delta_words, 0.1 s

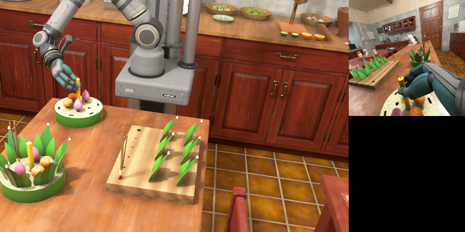R -277 556 1136, 81 56 -18, -18 -5 -98, 9, tips 13 27 105, 18 49 105, 4 48 105. Camera 678, 5 49 87, 100 -9 0

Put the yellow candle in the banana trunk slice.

R down 4 tipaway 0 close 9t500505499i500498499m500498499
